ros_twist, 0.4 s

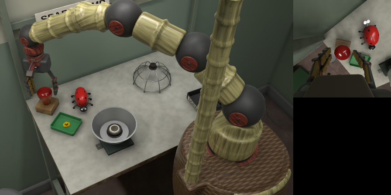R 618 497 109, 0 0 -100, -48 -88 0, 80. Camera -504 625 1241, 60 -32 -74, -43 -90 4

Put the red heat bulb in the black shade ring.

twist: {linear: {x: 0.000, y: -0.001, z: -0.015}, angular: {x: -0.01, y: 0.01, z: 0.00}}
gripper: {position: 0.066}
